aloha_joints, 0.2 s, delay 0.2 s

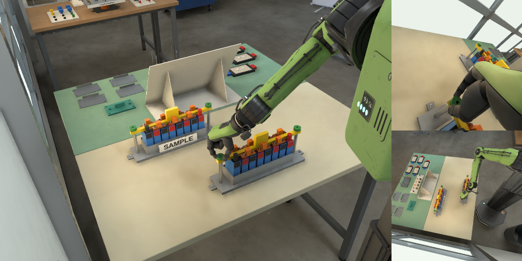R joints -46 58 108 -39 83, 271 -449 134, -1 1 -100, 85 -53 -1, 7, tips 15 31 124, 15 63 125, 6 44 68, -10 40 60. Torso joints 933. Base. Camera 426 386 879, -8 -80 -60, -99 13 -4
[-0.807, 1.014, 1.881, -0.686, 1.450, 0.07, 0.015, 0.031, 0.124, 0.015, 0.063, 0.125, 0.006, 0.044, 0.068, -0.010, 0.040, 0.060, 0.933, 0.000, 0.000, 0.000]

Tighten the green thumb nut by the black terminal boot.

[-0.773, 0.973, 1.903, -0.810, 1.510, 0.00, 0.019, 0.067, 0.107, 0.022, 0.029, 0.107, 0.006, 0.044, 0.064, -0.010, 0.041, 0.057, 0.933, 0.000, 0.000, -0.001]
